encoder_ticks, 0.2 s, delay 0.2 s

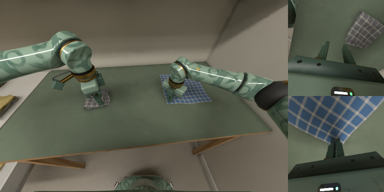R joints 89 34 -85 96 -136 106 68, 535 -148 814, 1 1 -100, -64 -77 -1, 4. L joints 104 48 -85 118 -125 116 -33, 456 194 921, -1 0 -100, 90 43 -1, 40. Torso joints 224. Base. Head 0 50. Camera 194 0 1252, 64 0 -77, 0 -100 0
3063,2429,1082,3136,503,3257,2822,4,3232,2597,1077,3394,625,3362,1673,40,224,0,0,2048,2048,2618

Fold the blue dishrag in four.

3049,2414,1079,3210,483,3274,2901,7,3232,2598,1077,3394,625,3362,1673,40,223,0,0,2048,2048,2618
